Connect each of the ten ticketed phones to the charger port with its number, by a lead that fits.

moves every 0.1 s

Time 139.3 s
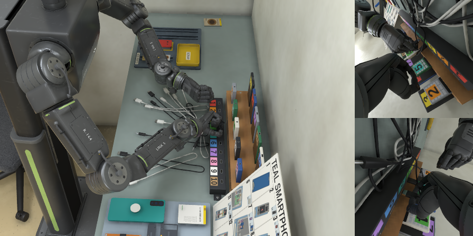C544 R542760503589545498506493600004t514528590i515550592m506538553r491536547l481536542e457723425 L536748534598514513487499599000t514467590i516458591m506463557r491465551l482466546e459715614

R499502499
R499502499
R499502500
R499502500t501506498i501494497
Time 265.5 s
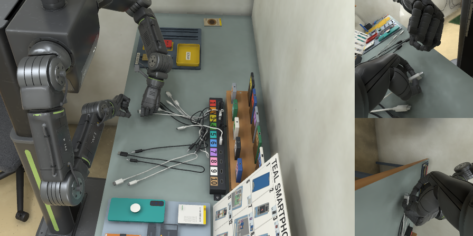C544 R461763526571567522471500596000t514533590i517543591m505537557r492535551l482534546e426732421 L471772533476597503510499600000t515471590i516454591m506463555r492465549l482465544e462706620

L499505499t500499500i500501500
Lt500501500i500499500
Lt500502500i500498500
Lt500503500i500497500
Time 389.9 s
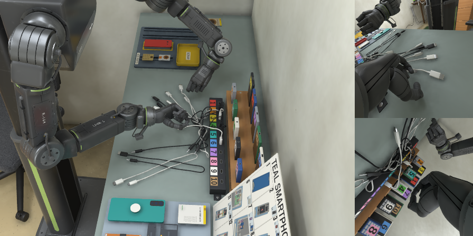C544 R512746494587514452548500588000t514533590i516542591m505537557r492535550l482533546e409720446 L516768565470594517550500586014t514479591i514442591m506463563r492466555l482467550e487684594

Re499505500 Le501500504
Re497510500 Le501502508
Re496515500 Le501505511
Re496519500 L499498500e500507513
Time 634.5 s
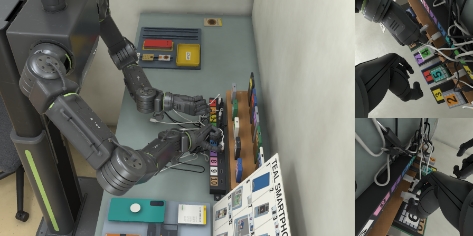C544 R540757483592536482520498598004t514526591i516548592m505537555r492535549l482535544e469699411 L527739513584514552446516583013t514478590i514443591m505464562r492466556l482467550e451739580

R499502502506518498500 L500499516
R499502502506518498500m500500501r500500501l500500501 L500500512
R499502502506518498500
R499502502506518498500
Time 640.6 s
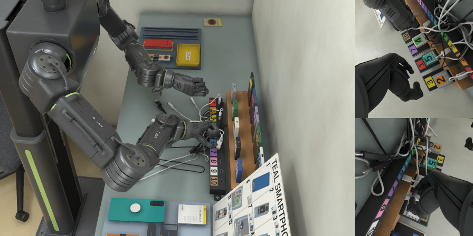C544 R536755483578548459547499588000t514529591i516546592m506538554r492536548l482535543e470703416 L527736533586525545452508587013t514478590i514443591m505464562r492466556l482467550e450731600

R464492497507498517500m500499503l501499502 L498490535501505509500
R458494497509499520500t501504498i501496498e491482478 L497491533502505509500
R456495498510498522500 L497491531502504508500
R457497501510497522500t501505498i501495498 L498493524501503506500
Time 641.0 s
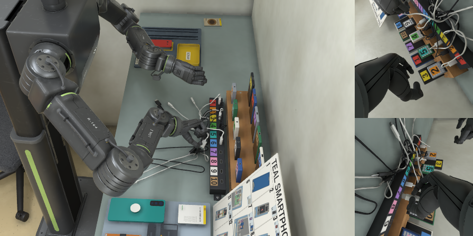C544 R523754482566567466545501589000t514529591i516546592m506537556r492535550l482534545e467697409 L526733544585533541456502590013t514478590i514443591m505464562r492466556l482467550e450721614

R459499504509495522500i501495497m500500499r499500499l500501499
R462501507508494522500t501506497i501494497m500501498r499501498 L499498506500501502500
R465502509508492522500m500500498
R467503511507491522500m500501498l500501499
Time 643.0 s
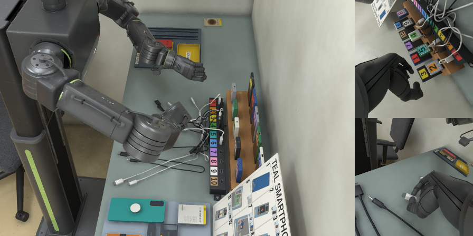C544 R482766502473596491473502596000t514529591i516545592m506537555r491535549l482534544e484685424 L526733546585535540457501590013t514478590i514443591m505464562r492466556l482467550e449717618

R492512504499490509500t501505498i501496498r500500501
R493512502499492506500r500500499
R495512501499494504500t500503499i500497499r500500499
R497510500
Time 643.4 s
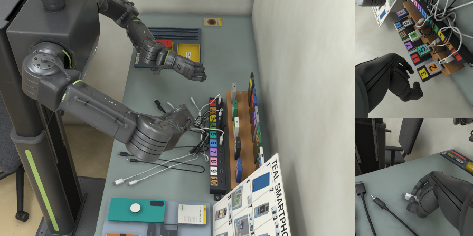C544 R479771503466593486462500593000t514529591i516545592m506537556r491535550l482534545e485690429 L526733546585535540457501590013t514478590i514443591m505464562r492466556l482467550e449717618

Rr500500501
hold
hold
hold
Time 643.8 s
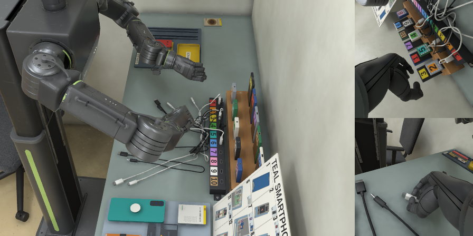C544 R479772503466593486462500592000t514529591i516545592m506537556r491535550l482534545e485692430 L526733546585535540457501590013t514478590i514443591m505464562r492466556l482467550e449717618

hold
hold
R499500499 L499500499
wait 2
R499500498502500501500 L499499499
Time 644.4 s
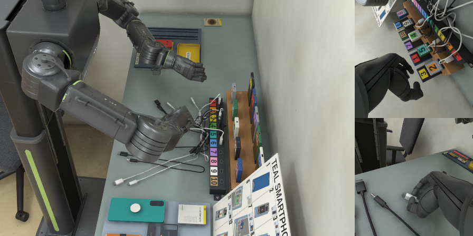C544 R479772502466593486462500592000t514529591i516545592m506537556r491535550l482534545e485692430 L526733546585535540457501590013t514478590i514443591m505464562r492466556l482467550e449717618

R499500498505500502500 L499499499
R500500498507500503500
R500500498508500503500
R500500498508500503500
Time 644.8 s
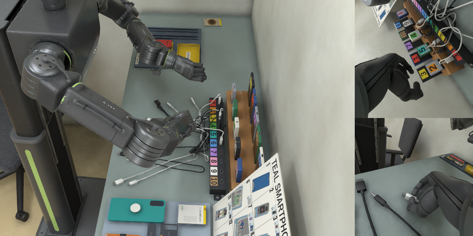C544 R479772502463592493462492592000t514529591i516545592m506537556r491535550l482534545e483694428 L526733546585535540457501590013t514478590i514443591m505464562r492466556l482467550e449717618

R499501498508500503500
R499501498508500503500
R499501498508500503500
R499500498509500503500
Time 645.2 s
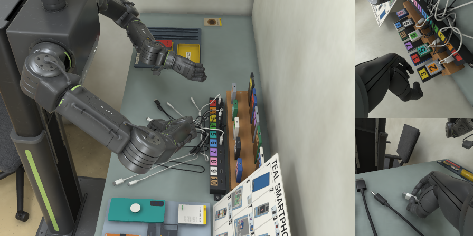C544 R479772502459591501462482591000t514529591i516545592m506537556r491535550l482534545e480698426 L526733546585535540457501590013t514478590i514443591m505464562r492466556l482467550e449717618

R499501498509500503500t500504498i501496497
R499501498508500503500t500505498r500500499
R500501498507500503500t500504498i501496498
R500501497504500502500t500501500i500499500
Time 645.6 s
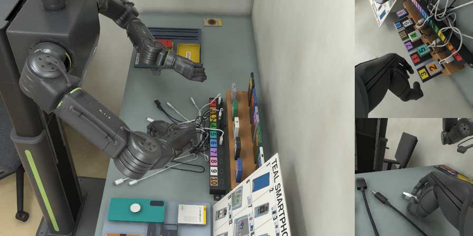C544 R479772502456589509463473589000t514529591i516545592m506537556r492535550l482534545e477701425 L526733546585535540457501590013t514478590i514443591m505464562r492466556l482467550e449717618

R501501496500500500500t500499500i499500500r500500501
R501500495497500499500t500498500i499501500
R502500494495500498500t500497500i500502500e505491500
R502499494495500498500t500497500i500503500
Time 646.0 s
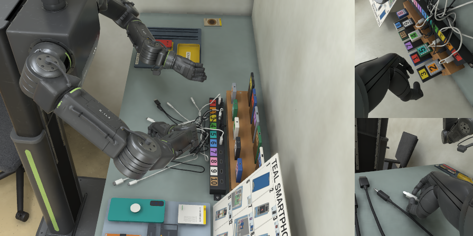C544 R480773500457590507463476590003t514527591i516547592m506537556r492535551l482534545e477701424 L526733546585535540457501590013t514478590i514443591m505464562r492466556l482467550e449717618

R501499494495499498500
R501496497493499498500t500493500i499509500m500500502r500500501l500500501
R500493500491499498500t500491500i499511499m500500504r500500502l500499502
R500490502489500498500t500494500i499509499m500500505l500499503
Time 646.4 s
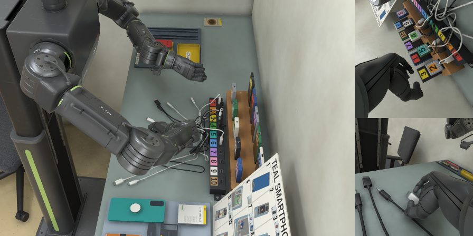C544 R481771499459591499462484591015t514519591i515557592m506537559r492535552l482534547e479697425 L526733546585535540457501590013t514478590i514443591m505464562r492466556l482467550e449717618

R500489503488500498500t500498500r500500502l500499502
R500489503487500498500r500500502l500499502
R500490503488500498500m500500501l500500501
R499493502491500499500l500500501
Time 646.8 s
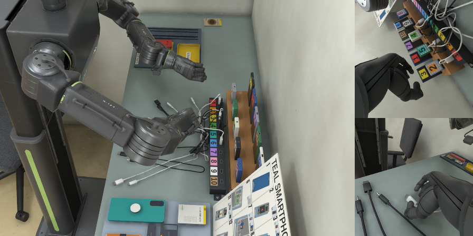C544 R481769500461591487462496592017t514519591i514559591m506537562r492535554l482533549e483692428 L526733546585535540457501590013t514478590i514443591m505464562r492466556l482467550e449717618

Rr500500501l501500501
hold
Rr500499501
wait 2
R499501501500502500500
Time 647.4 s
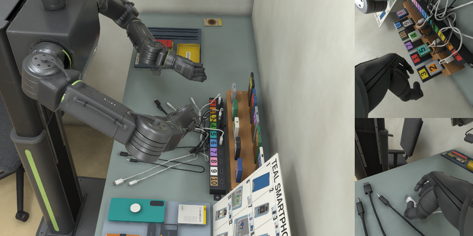C544 R481768500461591484462500592017t514519591i514559591m506537562r492534555l482533550e485690429 L526733546585535540457501590013t514478590i514443591m505464562r492466556l482467550e449717618

R500502501500504500500
R500504502500507500500e499501498
R500505503500509499500e499500497
R499505503500510499500
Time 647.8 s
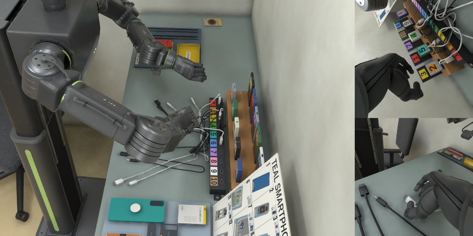C544 R481769501460591487469500595017t514519591i514559591m506537562r492534555l482533550e484690428 L526733546585535540457501590013t514478590i514443591m505464562r492466556l482467550e449717618

R499505503500510500500
R499504503500508500500
R499504503500507500500
R499503503500505500500
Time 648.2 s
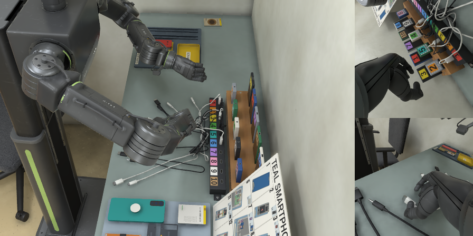C544 R481771502459591490478501598017t514519591i514559591m506537562r492534555l482533550e483691427 L526733546585535540457501590013t514478590i514443591m505464562r492466556l482467550e449717618

R499503503500505500500
R500503504500505500500
R500503506501506500500
R500503508501506499500
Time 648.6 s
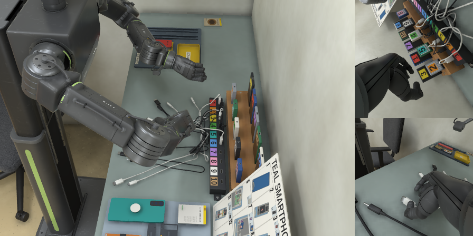C544 R481772504458591493484500599017t514519591i514559591m506537562r492534555l482533550e483692427 L526733546585535540457501590013t514478590i514443591m505464562r492466556l482467550e449717618

R500503508500506500500
R500503507500505499500
R500502505500504500500
R500499502
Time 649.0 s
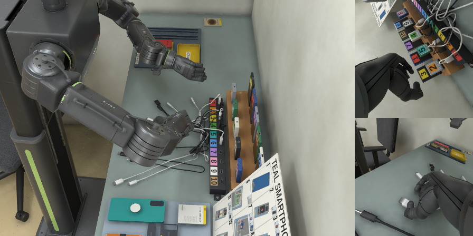C544 R482773506458591495489500599017t514519591i514559591m506537562r492534555l482533550e483693428 L526733546585535540457501590013t514478590i514443591m505464562r492466556l482467550e449717618

R499496499
R499494496
R499495494
R500496491
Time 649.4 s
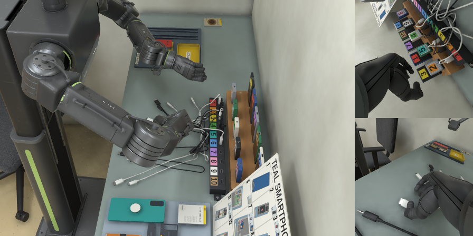C544 R482771505458591496490500599017t514519591i514559591m506537562r492534555l482533550e483692427 L526733546585535540457501590013t514478590i514443591m505464562r492466556l482467550e449717618

R500497488e498494492
R500497486
R499497487
R499497491
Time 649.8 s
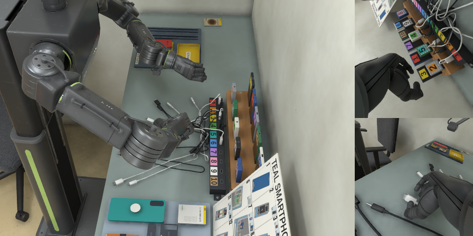C544 R482770501458591496490500599017t514519591i514559591m506537562r492534555l482533550e482690424 L526733546585535540457501590013t514478590i514443591m505464562r492466556l482467550e449717618

R499498495
hold
hold
hold
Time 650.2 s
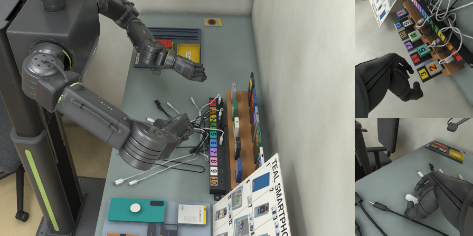C544 R482770500458591496490500599017t514519591i514559591m506537562r492534555l482533550e482690423 L526733546585535540457501590013t514478590i514443591m505464562r492466556l482467550e449717618

hold
hold
R499500499502501499500
R500500499504501499500t500501500
R500500499507502499500i500499500
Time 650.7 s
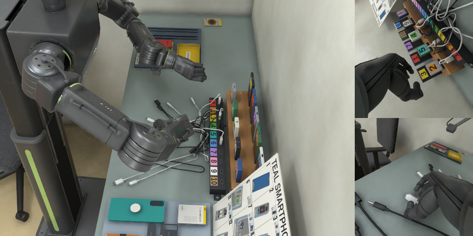C544 R482770500458591497491499600017t514519591i514559591m506537562r492534555l482533550e481691422 L526733546585535540457501590013t514478590i514443591m505464562r492466556l482467550e449717618

R501500499509503499500t500502500i500498500
R501500499513504499500t500503499
R501500498516505499500t500502500
R501501498518505498500i500498500
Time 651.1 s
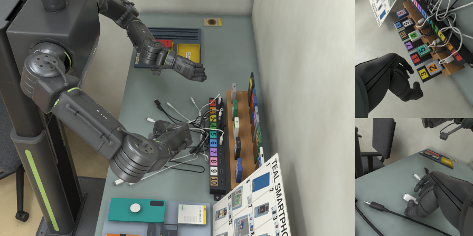C544 R483770501459591511494486599013t514522590i514558591m506537562r492534555l482533550e476695418 L526733546585535540457501590013t514478590i514443591m505464562r492466556l482467550e449717618

R501501498517505498500t500502499i500497499m500500498r500500498l500500498
R501501498514504498500t500499500i500499500m500500501r500500501l500501500
R501501498510503499500t500502499i500497499m500500499r500500499l500500499
R501501499508502499500t500500501i500500501m500500501r500500501l500500501
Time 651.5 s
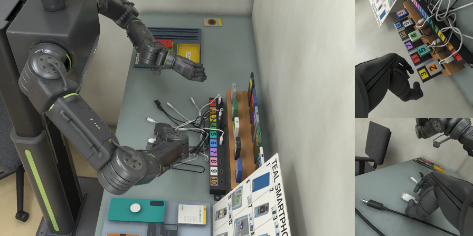C544 R483771501462588528498469595011t514522590i514555591m506537562r492534555l482533549e469702413 L526733546585535540457501590013t514478590i514443591m505464562r492466556l482467550e449717618

R500502500507502499500t500502500i500498500
R499503500506502500500t500500501i500501501
R500504500505502500500
R499505500504501500500
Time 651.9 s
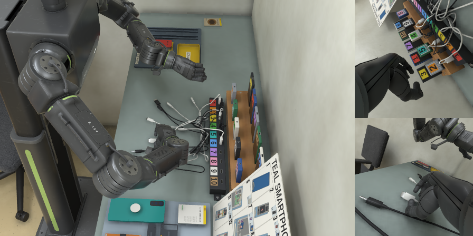C544 R484772501463586535501462593010t514523591i515555592m506537562r492534555l482533550e466706413 L526733546585535540457501590013t514478590i514443591m505464562r492466556l482467550e450717618

R499505500t500502500i500497500
R499506500t500505500i500495500
hold
R498505501i501495500
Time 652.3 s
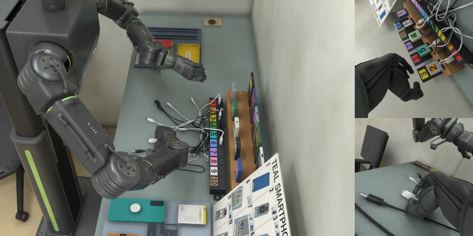C544 R484772500463586536501461592006t516526591i515551592m506537562r492534555l482533550e465707413 L526733546585535540457501590013t514478590i514443591m505464562r492466556l482467550e450717618

Ri501495500
Rt499503499i501495500
Rt499503499i500501500
Rt499504500
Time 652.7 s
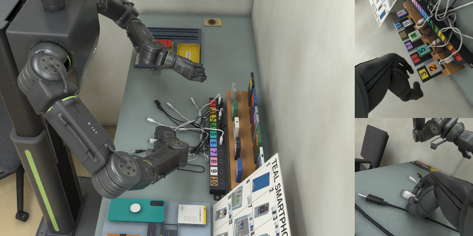C544 R484773501463586536501462592002t516528590i516549592m506537562r492534555l482533550e465707413 L526733546585535540457501590013t514478590i514443591m505464562r492466556l482467550e450718618

R498503501t499504500
Rt499505500
Rt499501499i500498499
Rt499503498i501495498m500500499r500500499l500500499
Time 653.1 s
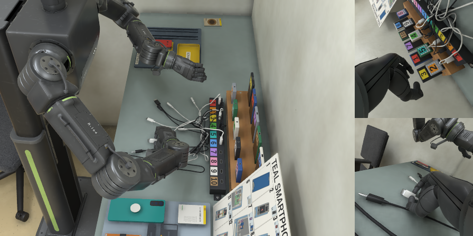C544 R484773500463586536501461592001t516530591i515550592m506537562r492534555l482533550e465707413 L526733546585535540457501590013t514478590i514443591m505464562r492466556l482467550e450718618

Rt499504498i501494498m500500497r500500497l500500498
Rt499504498l501500498
Rt499503498i500497498r500500499
R498501501t498499499i499501499m500500501r500500501l500500501
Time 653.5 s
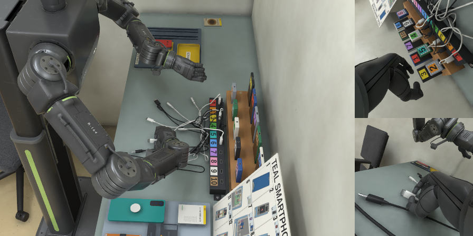C544 R484773500463586536501461592000t516530590i516549591m506537559r492534553l483533548e465707413 L526733546585535540457501590013t514478590i514443591m505464562r492466556l482467550e450717618

R498499501t498495500i499505500m500500503r500500502e502497500
R498496501500500500500t498493502i499507501
R499494500499500500500t499493502i499506501r500500502l500500501
R499494499498500500500t499493501r500500501
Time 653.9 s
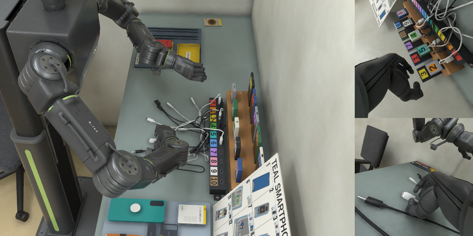C544 R484772501463586536501462592008t515525591i515555592m506537562r492534555l482533549e466706413 L526733546585535540457501590013t514478590i514443591m505464562r492466556l482467550e449717618

R499495498497500500500t499495500
R499496497495500500500t500498500
R499497497493500500500t500501500
R499498496491500500500
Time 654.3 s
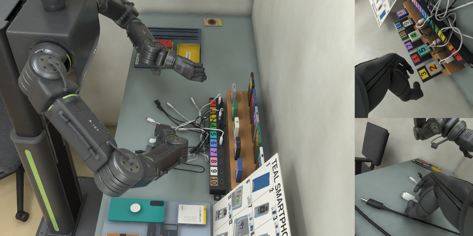C544 R484771500463588531501467595012t514522591i514556592m506537562r492534555l482533550e467703412 L526733546585535540457501590013t514478590i514443591m505464562r492466556l482467550e449717618

R499498496491500500500
R498499496491500500500t500501500
R498499496492500500500
R499499497494500500500
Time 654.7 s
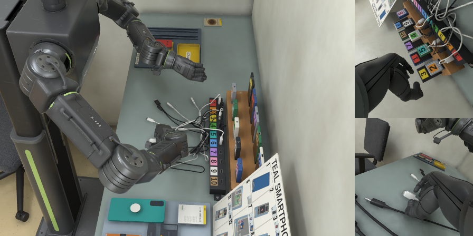C544 R484771498463590522501477597011t514523591i514556592m506537562r492534555l482533550e470699412 L526733546585535540457501590013t514478590i514443591m505464562r492466556l482467550e449717618

R499499498496500500500
hold
hold
hold
Rt500502500i500497500
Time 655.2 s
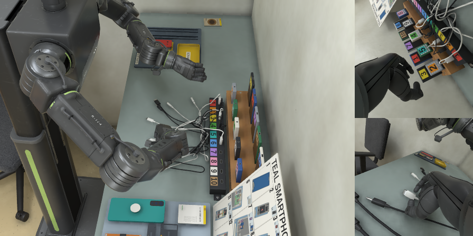C544 R484771498463591520501479598011t514523591i514556592m506537562r492534555l482533550e471697412 L526733546585535540457501590013t514478590i514443591m505464562r492466556l482467550e449717618

R499500500t500505500i500495500
R499501499t500501499i500499499
R499502498t501503498i501497498m500500499r500500499l500500499
R499503498t500499500i500499500m499500500r499500500l500500501
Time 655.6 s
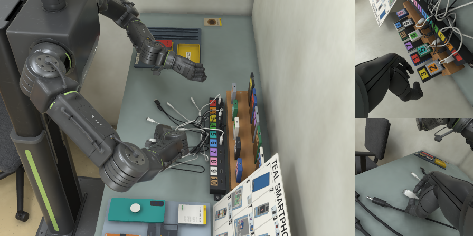C544 R484771497463591520501479598006t515526590i515552591m506537562r492534555l482533549e471698412 L526733546585535540457501590013t514478590i514443591m505464562r492466556l482467550e449717618

R499503499t500499500i500499500r499500500
R499503502t500501500i500497500m500500499r500500499l501500499
R499502504t500501500i500499500m500500501r501500500l501500500
R500501505i500499500
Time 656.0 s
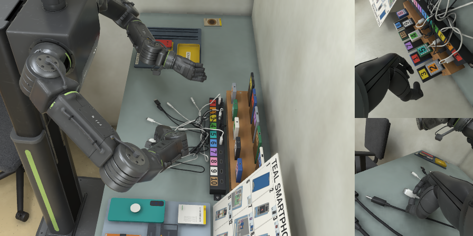C544 R484772498463591520501479598005t515526590i515550591m505537561r492534555l482533549e471698413 L526733546585535540457501590013t514478590i514443591m505464562r492466556l482467550e449717618

R500501506t500504499i500497499m500500499r500501499l500500499
R500502506m500500497r500500497l500500498
R499503506
R499503506t500499501i500503501m500500502r500500502l500500501
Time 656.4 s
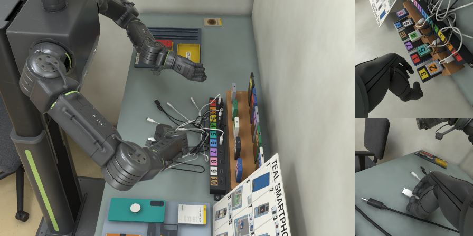C544 R484773500463591520501479598000t515530589i516548590m505536559r492534553l482533548e471699414 L526733546585535540457501590013t514478590i514443591m505464562r492466556l482467550e449717618

R499503505m500500502r500500502
R499502503500501500500
Rm500500501r500500501l500500501
hold
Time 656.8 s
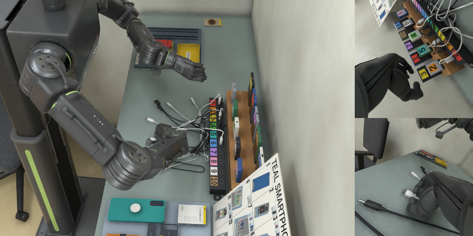C544 R484773501463591520502479598004t515528590i515551591m505536562r492534555l482533550e472700415 L526733546585535540457501590013t514478590i514443591m505464562r492466556l482467550e449717618

Ri499500501
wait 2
R500500501495501500500e510490505
R500500502490502500500
R500500503486501500500
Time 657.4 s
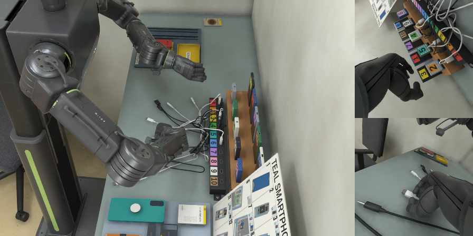C544 R484773501463591517503483599004t515528590i515551591m505536562r492534555l482533550e474698416 L526733546585535540457501590013t514478590i514443591m505464562r492466556l482467550e449717618

R500500503485501500500
R500501503487500500500
R500502502490500500500i499502502
R499504501i499503502
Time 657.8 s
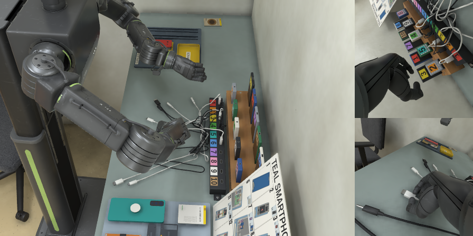C544 R484773502463593502503499600003t515528590i515549590m505536562r492534555l482533550e480691421 L526733546585535540457501590013t514478590i514443591m505464562r492466556l482467550e450717618

R499505500i499504503
R499506499
R499506499t500503500i499501503
Rt500505500i500499503
Rt500501500
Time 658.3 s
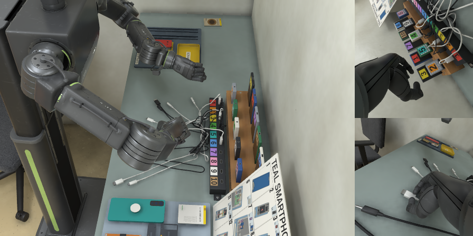C544 R484774502463593501503500600002t515527591i516548588m505536562r492534555l482533550e481690422 L526733546585535540457501590013t514478590i514443591m505464562r492466556l482467550e449717618

Ri500499503
R498505498i499499504
Rt500501499
Ri499500504
Ri500500504
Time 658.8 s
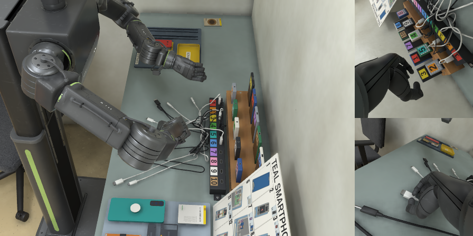C544 R484774502463593501503500600002t515526591i516544588m505536562r492534555l482533550e481690423 L526733546585535540457501590013t514478590i514443591m505464562r492466556l482467550e450717618

hold
Ri500500504
Ri499500504
hold
Ri499500504
Rt500505498i499503503
Rt500507497i499501502m500500498r500500498l500500498
Rt501508497i500500502m500500497l501500498
